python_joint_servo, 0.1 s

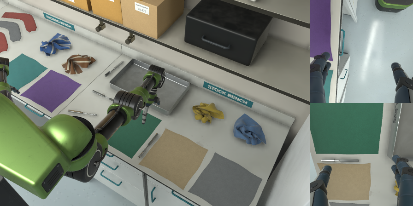R joints -7 59 16 5 -115 8, 663 -136 161, 0 0 -100, 100 0 0, 126, tips 0 -75 146, 12 74 147, -12 74 147. L joints 49 36 51 -31 -112 -54, 397 662 107, 0 0 -100, -100 0 0, 126, tips 0 75 145, 12 -74 147, -12 -74 147. Torso joints 825. Base. Camera -199 -633 1437, 56 30 -77, 47 -88 -1
right.servo_j([-0.130, 1.033, 0.277, 0.091, -2.001, 0.139])
right.gripper.move(0.126)
right.move_thumb(0.000, -0.075, 0.146)
right.move_index(0.012, 0.074, 0.147)
right.move_middle(-0.012, 0.074, 0.147)
left.servo_j([0.849, 0.627, 0.885, -0.547, -1.960, -0.943])
left.gripper.move(0.126)
left.move_thumb(0.000, 0.075, 0.145)
left.move_index(0.012, -0.074, 0.147)
left.move_middle(-0.012, -0.074, 0.147)
torso.move(0.825)
base.move(0.000, 0.000, 0.000)

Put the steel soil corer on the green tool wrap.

right.servo_j([-0.131, 1.055, 0.230, 0.090, -1.975, 0.137])
left.servo_j([0.845, 0.639, 0.860, -0.545, -1.953, -0.934])
base.move(0.031, 0.016, -0.018)
